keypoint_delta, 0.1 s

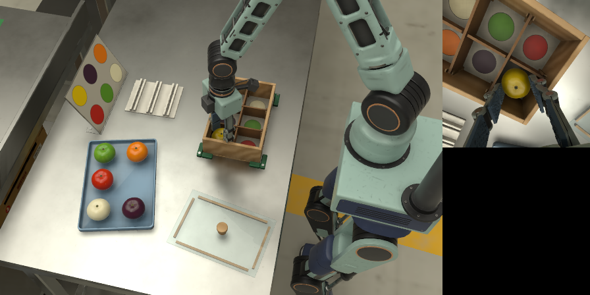R 2 1116 786, 0 100 -1, 53 0 -85, 50. Base. Camera 1174, 0 84 55, 100 0 0

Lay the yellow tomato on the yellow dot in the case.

R500498500498500504502500496 B500500500
